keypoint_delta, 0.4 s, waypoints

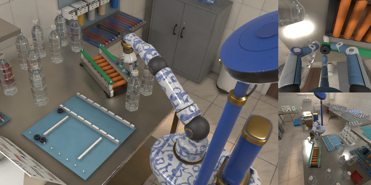R 44 1063 1390, 15 99 -2, -20 5 98, 38, tips 0 -26 147, 24 13 146, -23 13 147. Base. Camera 1200, 6 66 75, 100 -9 0

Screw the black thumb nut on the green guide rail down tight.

R500502499493501515507498489t500507500i493497500m507496500
